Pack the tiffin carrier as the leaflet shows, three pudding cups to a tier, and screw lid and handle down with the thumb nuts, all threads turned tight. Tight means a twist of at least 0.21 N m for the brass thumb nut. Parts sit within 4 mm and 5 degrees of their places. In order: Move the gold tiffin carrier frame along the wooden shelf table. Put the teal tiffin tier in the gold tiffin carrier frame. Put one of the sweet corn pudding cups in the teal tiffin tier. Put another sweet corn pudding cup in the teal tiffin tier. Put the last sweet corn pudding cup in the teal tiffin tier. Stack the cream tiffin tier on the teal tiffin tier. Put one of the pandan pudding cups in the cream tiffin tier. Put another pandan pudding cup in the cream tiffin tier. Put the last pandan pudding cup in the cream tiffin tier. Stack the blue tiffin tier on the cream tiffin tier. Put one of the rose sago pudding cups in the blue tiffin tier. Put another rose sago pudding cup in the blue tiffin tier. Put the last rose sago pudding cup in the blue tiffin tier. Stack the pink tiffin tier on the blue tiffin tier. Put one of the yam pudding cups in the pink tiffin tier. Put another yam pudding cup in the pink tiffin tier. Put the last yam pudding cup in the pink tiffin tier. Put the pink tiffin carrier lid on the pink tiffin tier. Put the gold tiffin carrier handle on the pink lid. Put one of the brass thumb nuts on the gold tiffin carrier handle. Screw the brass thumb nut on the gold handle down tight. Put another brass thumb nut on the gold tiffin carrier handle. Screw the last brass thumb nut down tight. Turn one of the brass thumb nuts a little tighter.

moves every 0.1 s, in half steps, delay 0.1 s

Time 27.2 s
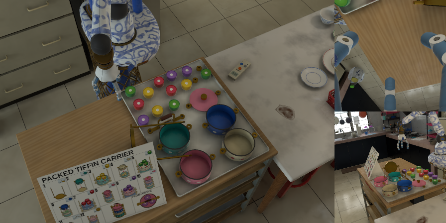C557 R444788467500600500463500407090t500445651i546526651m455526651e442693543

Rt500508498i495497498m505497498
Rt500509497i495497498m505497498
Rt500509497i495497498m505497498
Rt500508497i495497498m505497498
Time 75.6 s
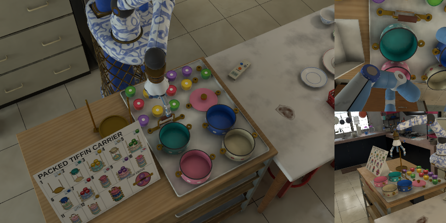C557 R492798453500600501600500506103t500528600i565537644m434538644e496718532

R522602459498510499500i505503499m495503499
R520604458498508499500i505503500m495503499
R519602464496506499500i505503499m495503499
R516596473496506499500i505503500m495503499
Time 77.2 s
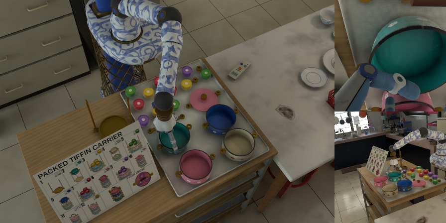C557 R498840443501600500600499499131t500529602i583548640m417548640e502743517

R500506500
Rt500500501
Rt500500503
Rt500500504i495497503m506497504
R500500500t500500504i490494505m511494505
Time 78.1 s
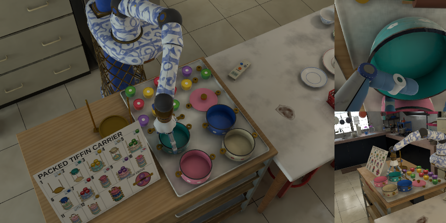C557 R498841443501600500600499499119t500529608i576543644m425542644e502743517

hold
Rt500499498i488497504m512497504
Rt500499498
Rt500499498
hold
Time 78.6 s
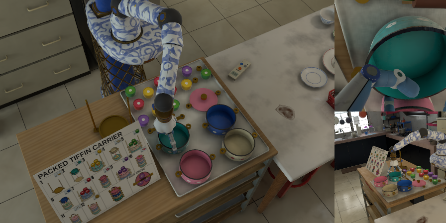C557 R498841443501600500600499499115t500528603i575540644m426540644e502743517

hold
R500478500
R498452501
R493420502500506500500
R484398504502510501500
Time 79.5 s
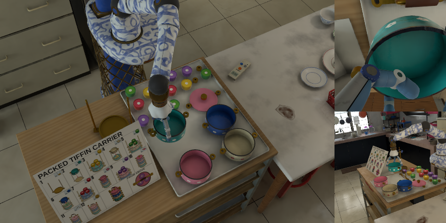C557 R491811447500600499599499488115t500528603i574540644m426540644e497724526

R446400530502516501500
R438402528502518501500
R430406526502520501500
R422412523502522501500
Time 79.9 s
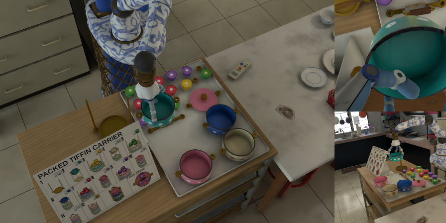C557 R479789453500600499597499476115t500528603i574540644m426540644e491713533

R412428523502522501500
R399444525502522501500
R390462527502522501500
R386478527502524501500
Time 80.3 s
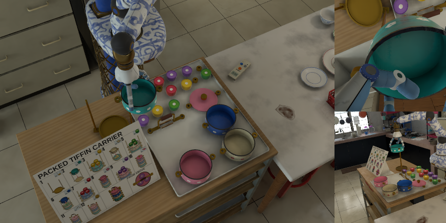C557 R459774458500600500592500460115t500528603i574540644m426540644e483706535

R386492527500524500500
R390508527500522500500
R422540519499516502500e478500483
R457566511501510502500
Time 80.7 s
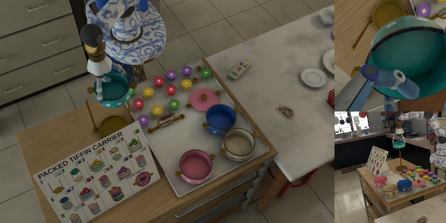C557 R435775464501600500584499445115t500528603i574540644m426540644e476705533

R484566504
R498550501
R500524500
R502506501
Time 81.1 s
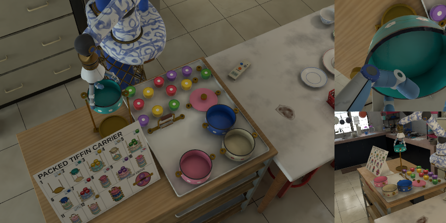C557 R431788465500600501582500443115t500528603i574540644m426540644e477707529

R500500500498500499500
hold
R500498500
hold
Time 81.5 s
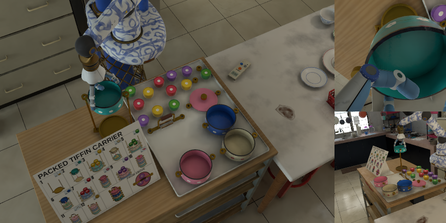C557 R431788465500600500582500443115t500528603i574540644m426540644e477707530

R504504495498500499500
R505510489496500499500
R505518491
R501524498
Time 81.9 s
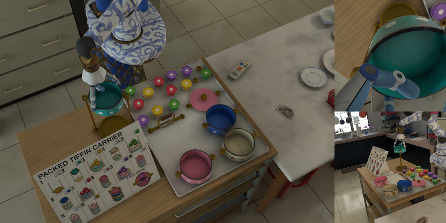C557 R432790463500600498582499443115t500528603i574540644m426540644e477708529

R500536500
R502552501
R500572500
R500588500
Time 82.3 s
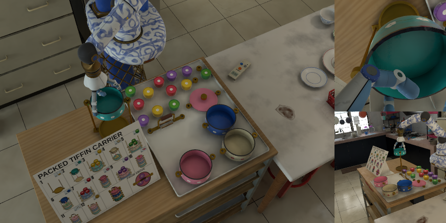C557 R432800463501600499582499443115t500528603i574540644m426540644e478712524

R500594500
R500594500
R500594500
R500590500
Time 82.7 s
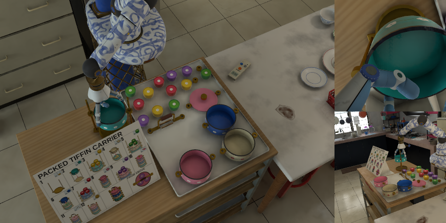C557 R432821463501600499582499443115t500528603i574540644m426540644e479720516

R500574500
R500552500
R499526502
R500506500
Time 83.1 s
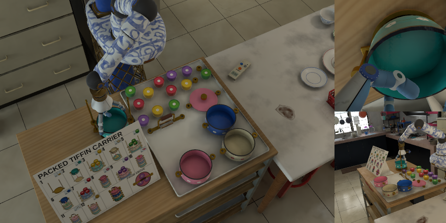C557 R432836463501600499582499443114t500528603i574540644m426540644e478726511

hold
hold
R499504502
R501510502499498498500
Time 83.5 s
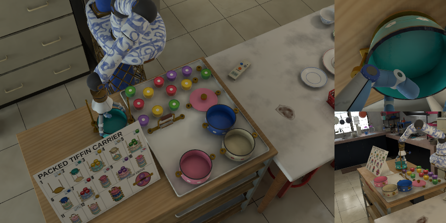C557 R432836463501600498582498443114t500528603i574540644m426540644e478726511

R499512502
R500512500
R502508501
hold
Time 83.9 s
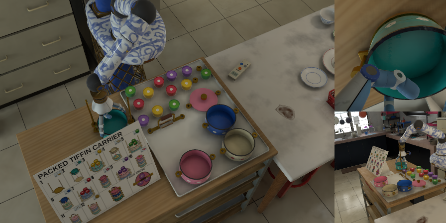C557 R432839464502600498583497444114t500528603i574540644m426540644e478727510

hold
hold
Rt500500497i511507493m488507493
Rt500500498i515509491m485509491
Ri515509490m485509490
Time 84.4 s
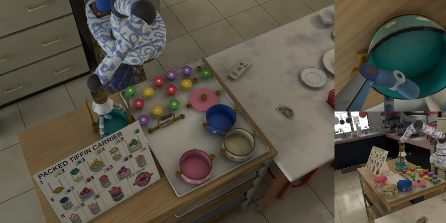C557 R432839464502600498583497444120t500528601i578542642m422542642e478727510

R500500500i508505494m492505494
Rt500499497i499501501m501501501
Ri495499504m505499504
Rt500500499m505499504
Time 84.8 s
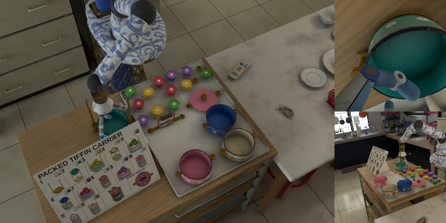C557 R432839464502600498583497444136t500527599i588549636m412549636e478727510

Rt500501502i496499503
Rt500501503
Rt500501504m501500501
hold
Rt500500501
R500496500
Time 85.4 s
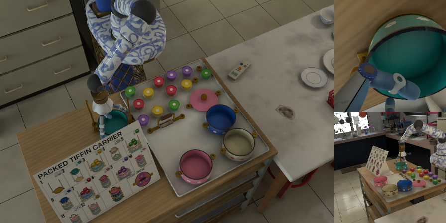C557 R432839464502600498583497444131t500529603i583548640m417548639e478727510

R500476500
R499450502t500500502
R499418502t500500504
R500392500t500500505e499448546
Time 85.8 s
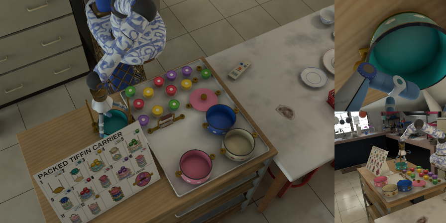C557 R432831464502600498583497444131t500528603i583548640m417548640e478722515

R500380500t500500504e496448549
R500378500e496454549
R500376500e494458544
R500376500
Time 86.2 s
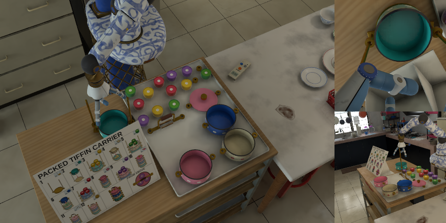C557 R432805464502600497583497444131t500528608i583548640m417548640e477710526

R506378502501502498500
R520388502499506498500
R560426507496516493500
R602468515491528489500
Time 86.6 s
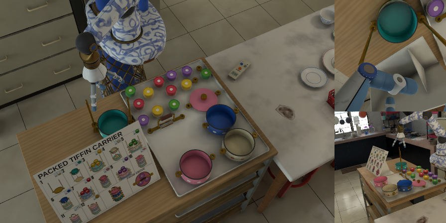C557 R436780464503600495580495441131t500528608i583548640m417548640e478704536

R622492517487532486500
R624498517487532486500
R618500517487532486500
R612500516487528486500e534498568
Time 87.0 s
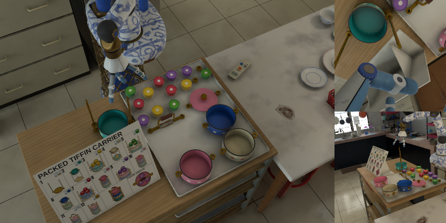C557 R462778467509598484563482424131t500528608i583548640m417548640e488701553

R588500513491522489500e525502551
R558500508494516492500
R528500504
R508500500
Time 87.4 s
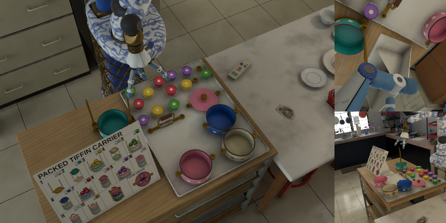C557 R479778470512596475549473417131t500528608i583548640m417548640e493702561

hold
hold
hold
R499502498
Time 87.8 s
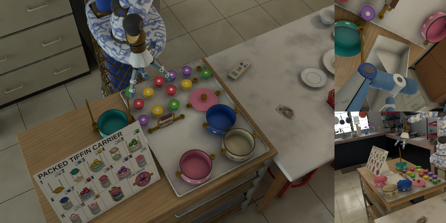C557 R479778470513596476549473417131t500528608i583548640m417548640e493702561

R496508493496502499500
R493518488494502500500e492496498
R490526483491502504500e485492496
R486534475486504504500e483492493
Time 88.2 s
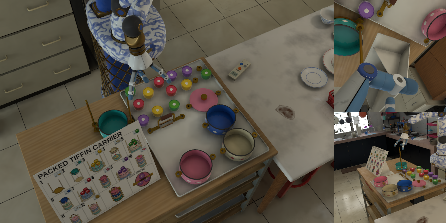C557 R478781467512595473549470418131t500528608i583548640m417548640e492702560

R485540473482506503500e483492493
R483544472479506507500e479490492
R476546474476508510500e475488493
R475544478474510511500e473488494
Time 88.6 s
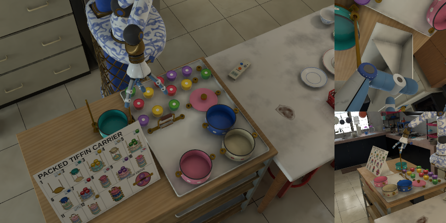C557 R474792460506590458546460421131t500528608i583548640m417548640e487699558

R476540483471510513500e471486494
R479532486469510514500e468486495
R488522490467514513500e468486497
R509508496465520506500e469488499
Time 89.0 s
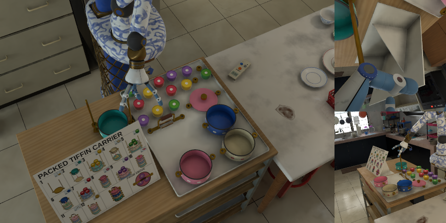C557 R469799456493579439544447427131t500528608i583548640m417548640e480697556

R541494503464528494500e474490503
R569488514474536482500e484494506
R586492525486538471500e494496507
R595502538496536463500e502498507
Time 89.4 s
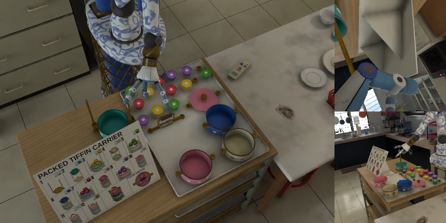C557 R482797458485567427519430431131t500528608i583548640m417548640e477695557

R599510547505534462500e505500506
R599516560513532462500e505500506
R596518570516528465500e502500507
R592518579520526468500
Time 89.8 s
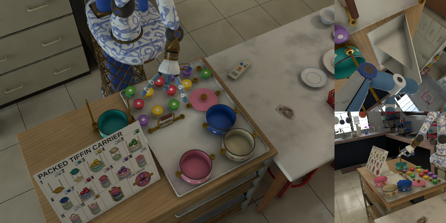C557 R504800471487575436482434427131t500528608i583548640m417548640e478695559

R586518583523524471500
R578518583526520474500
R567514580525516478500
R556510572522512481500
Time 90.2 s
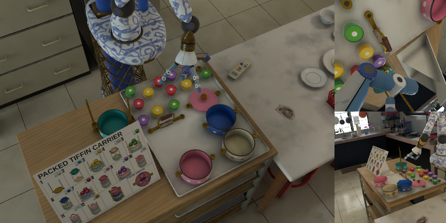C557 R521804490493587451459453422131t500528608i583548640m417548640e479695560

R545508561519510485500
R533506545515506490500
R521502529510504495500
R511500513505502497500
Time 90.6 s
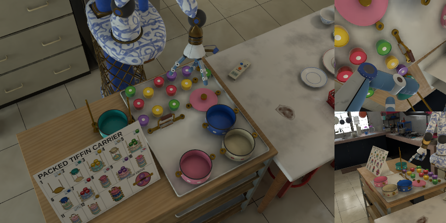C557 R529806501497592461451465420131t500528608i583548640m417548640e479695561

hold
hold
hold
hold
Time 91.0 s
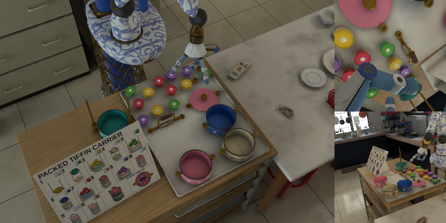C557 R529806502498592462451466420131t500528608i583548640m417548640e479695561

R494478500502502501500
R481462501504508501500
R448494506508526502500
R416538511512544503500
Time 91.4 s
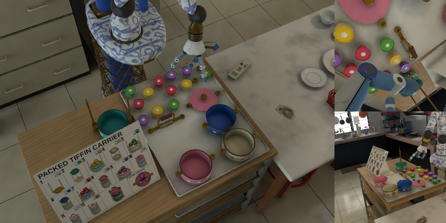C557 R524802503494593465444468424131t500528608i583548640m417548640e475694562

R403564512513552504500
R401572511514554502500
R401576511515552500500
R403578512515550500500
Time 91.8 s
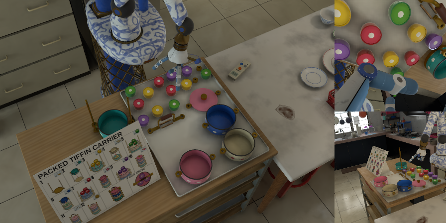C557 R502818505482596480418474449131t500528608i583548640m417548640e477695557

R409580511515546500500
R423580509511540499500
R453570505507524498500
R480554503502510499500
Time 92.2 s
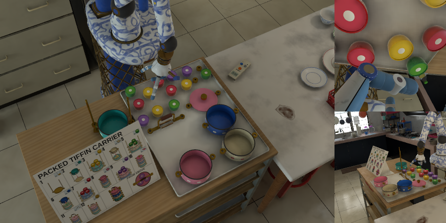C557 R486835508479597494407478472131t500528608i583548640m417548640e483701546

R498528501
R500508500
R500500500
hold
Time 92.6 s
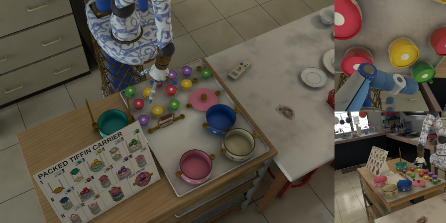C557 R485839508479598494406478473131t500528608i583548640m417548640e485703544

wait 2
Ri488493507m511494506
hold
Ri484491508m516491508
Ri484491506m516491506
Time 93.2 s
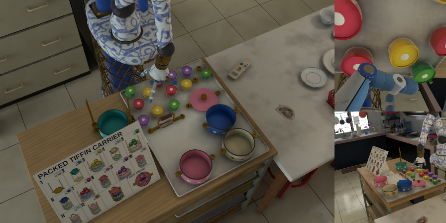C557 R485839508479598494406478473117t500528608i574542645m426543645e485703544

Ri484491505m516490505
Rt500500496i487493503m514492503
Rt500499497i490494502m512493502
Rt500499498i492495501m510495501
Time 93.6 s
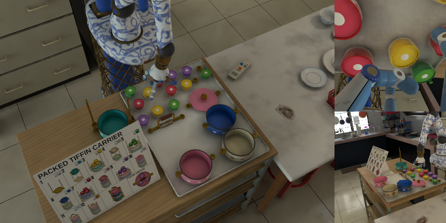C557 R485839508479598494406478473090t500529606i556533651m444532650e485703544

Rt500499498i493496500m508495500
Rt500499497i494497499m506496499
Ri495497499m505497499
Rt500500497i495497499m505497499
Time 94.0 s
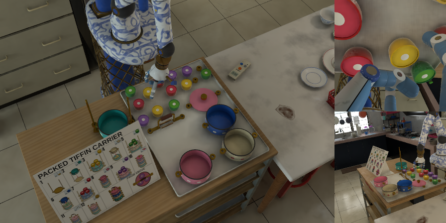C557 R485839508479598494406478473076t500528604i548528651m453527651e485703544

R500502500t500500496i495497498m505497498
R496512501t500500497i495497498m505497498
R491524502i495497498m505497498
R487528501i495497498m505497498
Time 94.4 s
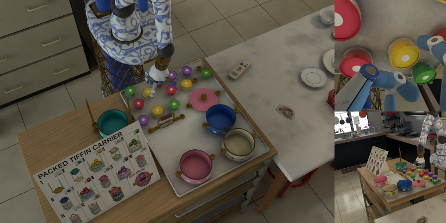C557 R484842508479598494406478473064t500527599i541523649m461523648e487705542

R486524498t500500501i495497498
R490514497
Rt500501502
R499500502t500501502
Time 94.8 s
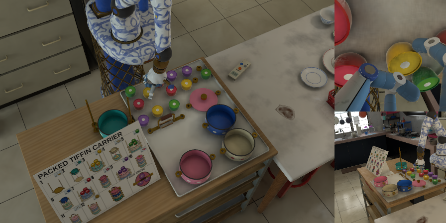C557 R482845508479598494406478473058t500528600i536521647m464521647e488707540

R499500502t500501502
hold
hold
Ri492495500m508495500
hold
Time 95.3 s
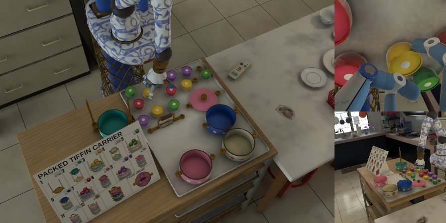C557 R482845508479598494406478473057t500529602i535520647m465520647e488707540

Ri492495500
Ri493497499m506497499
Ri490496498m509497498
Ri487496497m513496497
Ri485496496m516496496
Ri483497496m517497496
